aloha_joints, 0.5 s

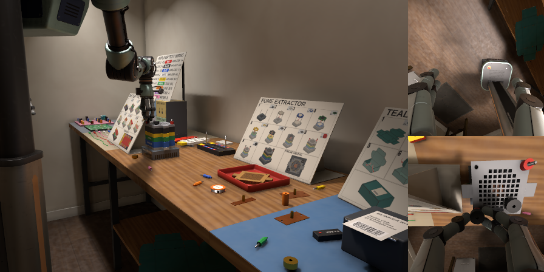R joints 33 -8 66 -7 -99 143, 584 -166 177, 0 1 -100, -76 -65 0, 18, tips 0 -18 145, 12 18 146, -12 17 146. L joints -5 24 123 27 -115 104, 367 309 221, 0 0 -100, 0 -100 0, 126, tips 0 75 145, 12 -74 147, -12 -74 147. Torso joints 892. Base. Camera -797 -615 350, 97 13 -18, 14 -99 0
[-0.089, 0.424, 2.151, 0.471, -2.008, 1.823, 1.00, 0.000, 0.075, 0.145, 0.012, -0.074, 0.147, -0.012, -0.074, 0.147, 0.572, -0.147, 1.158, -0.119, -1.735, 2.489, 0.14, 0.000, -0.018, 0.145, 0.012, 0.018, 0.146, -0.012, 0.017, 0.146, 0.892, 0.000, 0.000, 0.000]

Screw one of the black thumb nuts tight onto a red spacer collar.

[-0.090, 0.426, 2.151, 0.472, -2.007, 1.824, 1.00, 0.000, 0.075, 0.145, 0.012, -0.074, 0.147, -0.012, -0.074, 0.147, 0.569, -0.150, 1.165, -0.129, -1.734, 2.182, 0.20, 0.000, -0.021, 0.145, 0.012, 0.022, 0.146, -0.012, 0.020, 0.146, 0.892, 0.000, 0.000, 0.000]
